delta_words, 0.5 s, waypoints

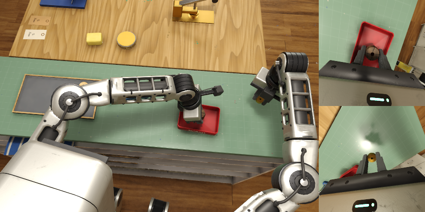R 336 747 346, 0 100 0, 82 0 -58, 23. L 138 794 306, 35 94 -2, -7 0 -100, 35. Base. Camera 843, 0 92 39, 100 0 0

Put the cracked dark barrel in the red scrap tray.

R right 0 close 23 L down 25 close 35
